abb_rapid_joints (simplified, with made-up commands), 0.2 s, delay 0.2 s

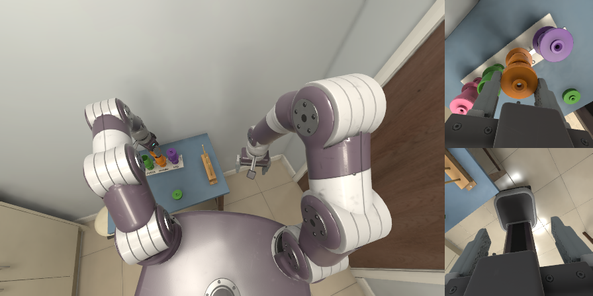R joints -21 14 19 122 0 25 21, 340 -79 291, 0 0 -100, 0 -100 0, 94. L joints 29 46 31 69 7 31 -61, 472 405 157, 6 -3 -100, -44 -90 0, 52. Torso joints 854. Base. Camera 13 8 918, 56 5 -83, 9 -100 0
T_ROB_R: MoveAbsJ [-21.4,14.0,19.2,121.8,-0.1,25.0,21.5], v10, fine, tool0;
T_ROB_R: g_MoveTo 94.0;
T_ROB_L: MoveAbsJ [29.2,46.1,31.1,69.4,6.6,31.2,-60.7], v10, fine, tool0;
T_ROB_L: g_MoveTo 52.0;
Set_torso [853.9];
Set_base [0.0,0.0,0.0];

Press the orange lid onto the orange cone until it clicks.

T_ROB_R: MoveAbsJ [-21.4,13.9,19.2,121.9,-0.1,25.0,21.4], v10, fine, tool0;
T_ROB_L: MoveAbsJ [29.1,52.1,31.5,65.7,7.3,28.6,-61.9], v150, fine, tool0;
T_ROB_L: g_MoveTo 39.9;
Set_base [0.1,-0.1,0.0];
